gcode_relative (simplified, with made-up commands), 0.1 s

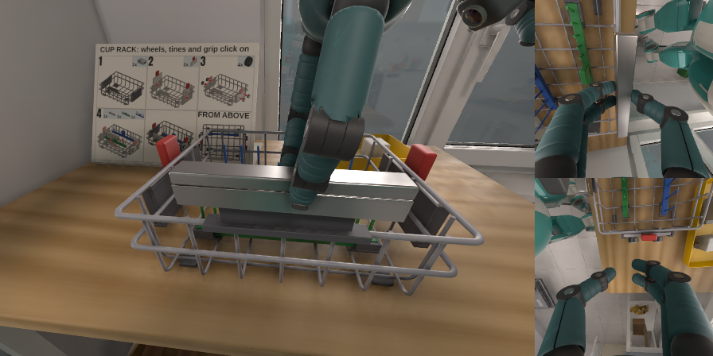R 299 -288 257, -5 3 -100, 92 -38 -6, 21, tips 0 -20 145, 12 19 146, -12 19 147. L 303 -84 156, -8 20 -98, -90 40 16, 14, tips 0 15 144, 12 -17 146, -12 -16 146. Base. Head -16 31. Camera 194 -25 229, 82 -24 -51, -28 -96 0

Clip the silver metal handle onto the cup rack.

T1 G91 G1 X0.0 Y0.0 Z0.0 A0.0 B0.0 C0.0 S21.3
T2 G91 G1 X0.6 Y-1.2 Z-1.4 A0.0 B0.0 C0.5 S0.0
